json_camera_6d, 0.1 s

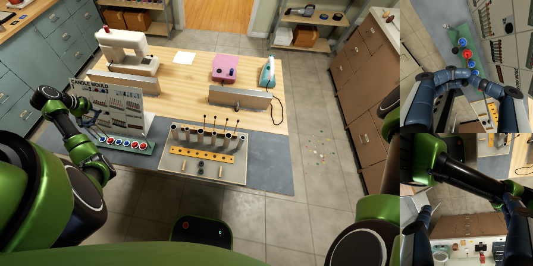R 373 37 190, 0 52 85, 18 -84 51, 126, tips 0 -75 146, 12 74 147, -12 74 147. L -529 -53 853, -1 54 84, 62 -66 43, 0, tips 0 9 129, 12 -2 127, -12 -11 131. Base. Head 10 59. Camera 1769, 0 -52 -86
{"right": {"position": [0.373, 0.037, 0.190], "rotation": [-0.983, -0.154, 0.095, 0.182, -0.840, 0.511], "gripper": 0.126, "thumb": [0.000, -0.075, 0.146], "index": [0.012, 0.074, 0.147], "middle": [-0.012, 0.074, 0.147]}, "left": {"position": [-0.529, -0.053, 0.853], "rotation": [-0.785, -0.528, 0.325, 0.620, -0.656, 0.432], "gripper": 0.000, "thumb": [0.000, 0.009, 0.129], "index": [0.012, -0.002, 0.127], "middle": [-0.012, -0.011, 0.131]}, "base": [0.000, 0.000, 0.000], "head": [0.182, 1.026]}

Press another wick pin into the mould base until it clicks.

{"right": {"position": [0.372, 0.037, 0.190], "rotation": [-0.983, -0.155, 0.095, 0.182, -0.840, 0.511], "gripper": 0.126, "thumb": [0.000, -0.075, 0.146], "index": [0.012, 0.074, 0.147], "middle": [-0.012, 0.074, 0.147]}, "left": {"position": [-0.529, -0.049, 0.855], "rotation": [-0.785, -0.534, 0.314, 0.619, -0.650, 0.441], "gripper": 0.000, "thumb": [0.000, 0.003, 0.126], "index": [0.012, -0.001, 0.127], "middle": [-0.012, 0.001, 0.123]}, "base": [0.000, 0.000, 0.000], "head": [0.181, 1.026]}
